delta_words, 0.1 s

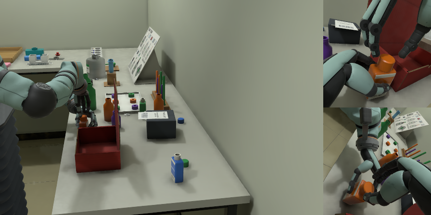R -294 495 1318, 1 100 0, 17 0 98, 34, tips 13 16 105, 18 63 106, 3 63 106. L -293 559 1317, -1 50 -86, -100 0 2, 23, tips 13 -21 105, 18 -57 105, 3 -57 105. Base. Camera 1383, 0 34 94, 100 0 0

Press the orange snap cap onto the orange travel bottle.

R right 1 up 2 away 1 tipaway 0t500500500i500500500m500500500 L close 15t501488497i500509498m500504498 B500500500
